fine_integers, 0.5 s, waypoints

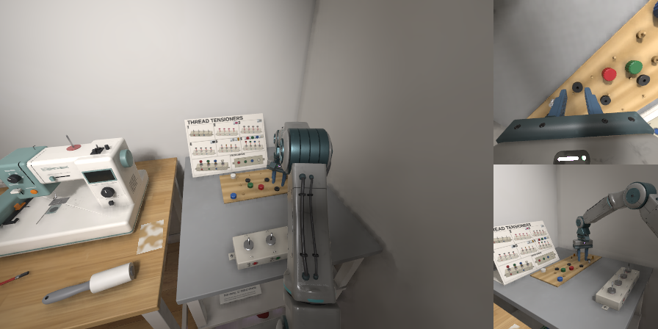R 629 -181 61, 0 0 -100, 65 76 0, 34. Base. Camera 10 128 634, 79 -20 -57, -25 -97 0
62926,-18150,6119,-10871,-29431,-57,3378,0,0,0

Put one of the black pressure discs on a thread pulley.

63544,-18096,5056,-11086,-29443,-114,3378,17,0,0
